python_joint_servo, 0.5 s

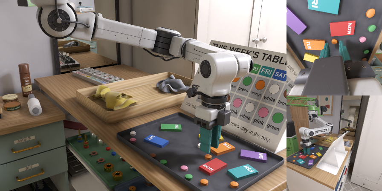R joints 38 75 90 88 -76 -90 -19, 368 -499 47, -1 1 -100, -96 29 1, 30. Torso joints 446. Base. Camera -364 -707 464, 81 47 -34, 50 -87 0
arm.servo_j([0.662, 1.316, 1.562, 1.536, -1.327, -1.570, -0.330])
arm.gripper.move(0.030)
torso.move(0.446)
base.move(0.000, 0.000, 0.000)

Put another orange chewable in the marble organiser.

arm.servo_j([0.661, 1.293, 1.578, 1.527, -1.298, -1.550, -0.324])
